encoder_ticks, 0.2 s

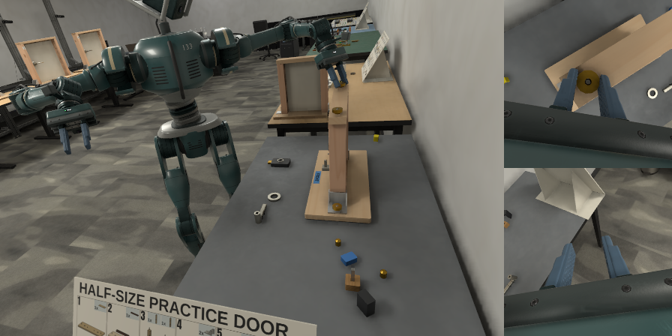R joints 66 76 -60 124 50 -59 50, 524 -309 1116, 81 7 -58, 9 -100 0, 38. L joints 73 107 -70 111 86 -63 21, 385 551 1082, 49 12 -86, 24 -97 1, 29. Torso joints 447. Base. Camera 1360 -28 1378, -86 18 -48, 28 95 -14
2799,2916,1360,3462,2616,1382,2613,38,2878,3266,1254,3307,3026,1327,2288,29,447,0,0,2048

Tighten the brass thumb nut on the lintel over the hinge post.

2800,2916,1360,3463,2615,1381,2614,38,2926,3261,1215,3213,3203,1318,1897,19,447,0,0,2048
